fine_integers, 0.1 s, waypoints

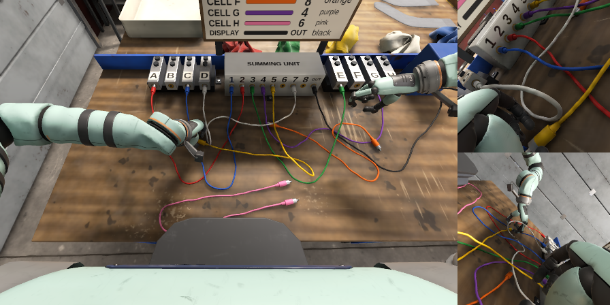R 431 -321 143, 4 29 -96, 14 94 30, 14, tips 14 21 91, 14 58 92, 5 36 62. L 411 90 13, -1 0 -100, -94 35 1, 13, tips 14 -21 90, 15 -58 92, 6 -36 63. Base. Head 0 57. Camera 111 -1 527, 45 0 -89, 0 -100 0
43058,-32080,14323,2298,30780,4662,1368,1400,2075,9074,1434,5767,9170,542,3640,6194,41054,8991,1305,17884,-25772,-78,1305,1443,-2127,9039,1468,-5757,9176,559,-3627,6257,0,0,0,17,9995

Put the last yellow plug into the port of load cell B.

43052,-32021,14340,2271,30803,4536,1379,1432,2085,9072,1436,5772,9166,543,3663,6135,40824,8421,126,17877,-25787,-44,1338,1445,-2109,9040,1468,-5762,9172,561,-3629,6181,0,-2,-2,47,9952
